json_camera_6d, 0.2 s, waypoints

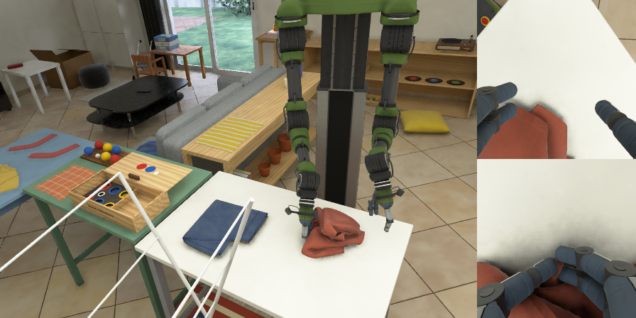R 278 314 1473, 10 85 52, 29 -52 80, 0, tips 0 -7 142, 12 7 144, -12 8 144. L 556 239 1410, 9 85 52, 18 50 -85, 80, tips 0 49 145, 12 -48 146, -12 -48 146. Base. Camera 1852, -9 -85 -52
{"right": {"position": [0.278, 0.314, 1.473], "rotation": [-0.953, -0.071, 0.296, 0.288, -0.521, 0.804], "gripper": 0.000, "thumb": [0.000, -0.007, 0.142], "index": [0.012, 0.007, 0.144], "middle": [-0.012, 0.008, 0.144]}, "left": {"position": [0.556, 0.239, 1.410], "rotation": [0.979, -0.174, 0.107, 0.182, 0.501, -0.846], "gripper": 0.080, "thumb": [0.000, 0.049, 0.145], "index": [0.012, -0.048, 0.146], "middle": [-0.012, -0.048, 0.146]}, "base": [0.000, 0.000, 0.000]}

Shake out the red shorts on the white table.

{"right": {"position": [0.274, 0.311, 1.472], "rotation": [-0.951, -0.083, 0.299, 0.297, -0.522, 0.800], "gripper": 0.000, "thumb": [0.000, 0.013, 0.130], "index": [0.012, -0.009, 0.136], "middle": [-0.012, -0.010, 0.136]}, "left": {"position": [0.556, 0.240, 1.410], "rotation": [0.979, -0.175, 0.107, 0.182, 0.501, -0.846], "gripper": 0.080, "thumb": [0.000, 0.049, 0.145], "index": [0.012, -0.048, 0.146], "middle": [-0.012, -0.048, 0.146]}, "base": [0.000, 0.000, 0.000]}
